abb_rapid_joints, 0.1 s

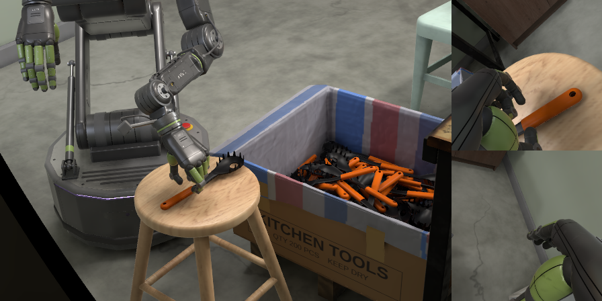R joints 107 26 -102 99 -112 73 -102, 545 -58 768, 0 -1 -100, 100 0 0, 96, tips 15 -12 123, 21 106 124, 4 106 125, -13 107 122, -28 104 102. L joints 34 10 -34 69 -9 -79 69, 586 193 467, 0 0 -100, -76 -64 0, 20, tips 17 -22 107, 17 -71 108, 6 -44 74, -10 -41 65, -22 -40 59. Torso joints 156. Camera 1905 240 1379, -85 3 -53, 8 99 -7
T_ROB_R: MoveAbsJ [106.7,25.8,-102.2,98.5,-112.1,73.1,-102.2], vmax, fine, tool0;
T_ROB_R: g_MoveTo 96.0;
T_ROB_R: Set_thumb [15.0,-12.0,123.1];
T_ROB_R: Set_index [21.1,105.6,124.2];
T_ROB_R: Set_middle [3.9,106.3,125.3];
T_ROB_R: Set_ring [-12.5,106.7,121.6];
T_ROB_R: Set_little [-28.1,104.4,102.2];
T_ROB_L: MoveAbsJ [33.9,9.7,-33.9,68.6,-9.2,-79.1,69.3], vmax, fine, tool0;
T_ROB_L: g_MoveTo 20.4;
T_ROB_L: Set_thumb [16.6,-22.2,106.7];
T_ROB_L: Set_index [17.1,-71.5,108.0];
T_ROB_L: Set_middle [6.2,-43.7,74.5];
T_ROB_L: Set_ring [-9.8,-40.7,65.3];
T_ROB_L: Set_little [-22.0,-39.8,58.7];
Set_torso [155.9];

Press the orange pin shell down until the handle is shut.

T_ROB_L: MoveAbsJ [34.0,9.7,-33.9,68.6,-9.1,-79.1,69.2], vmax, fine, tool0;
T_ROB_L: g_MoveTo 15.1;
T_ROB_L: Set_thumb [16.6,-27.3,106.6];
T_ROB_L: Set_index [17.1,-66.3,108.0];
T_ROB_L: Set_middle [6.7,-43.4,74.4];
T_ROB_L: Set_ring [-9.8,-39.8,65.6];
T_ROB_L: Set_little [-21.0,-38.8,59.6];
